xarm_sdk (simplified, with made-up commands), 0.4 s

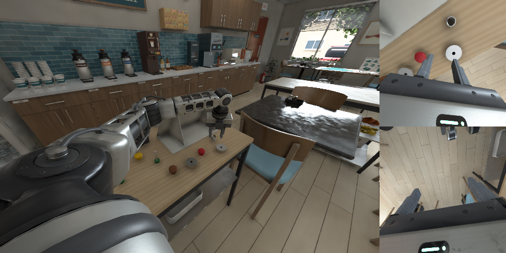R 311 -256 445, 0 0 -100, 0 100 0, 110. L 540 358 104, 11 10 -99, 68 -73 0, 44. Base. Head 48 32. Camera 100 66 480, 57 63 -54, 74 -67 0
right.set_servo_cartesian([311.3, -256.3, 445.1, 180.0, 0.0, -180.0])
right.set_gripper_position(850)
left.set_servo_cartesian([539.5, 357.9, 104.1, -179.9, -8.5, 42.8])
left.set_gripper_position(337)
base.move(0.0, 0.0, 0.0)
head.move(47.9, 32.4)

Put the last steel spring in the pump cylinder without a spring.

right.set_servo_cartesian([311.4, -256.4, 445.0, 180.0, 0.0, -180.0])
left.set_servo_cartesian([594.8, 407.4, 71.4, -179.7, -14.2, 42.8])
base.move(-0.3, 0.0, 0.0)
head.move(47.7, 32.4)
